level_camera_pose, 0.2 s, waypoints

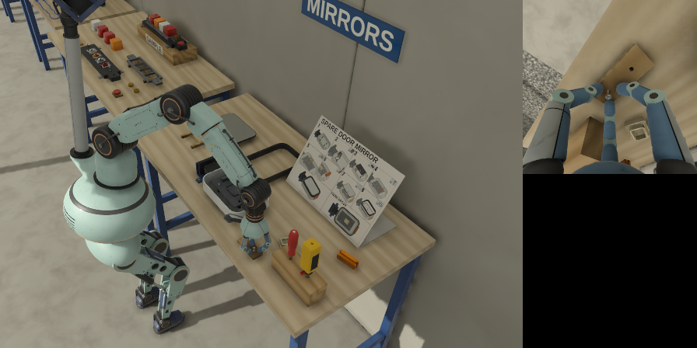R 5 1213 1028, 0 100 0, 70 0 72, 25, tips 0 -20 147, 18 10 147, -18 10 147. Base. Camera 1241, 2 65 76, 100 -2 0
R501803507500600500570500572025t500500500i500500500m500500500 B500500500

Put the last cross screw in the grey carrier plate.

R501803507500600500570500572013t500505500i495497500m505497500
